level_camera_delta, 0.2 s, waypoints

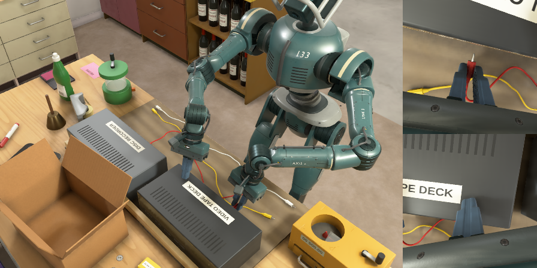R -73 1011 907, -19 92 -35, -88 0 47, 0. L 91 1072 831, -28 96 -6, -67 -15 72, 11. Base. Camera 1133, -1 68 74, 100 2 0

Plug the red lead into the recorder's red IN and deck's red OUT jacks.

R501518502503500498501 L494502496501501499489 B500500500
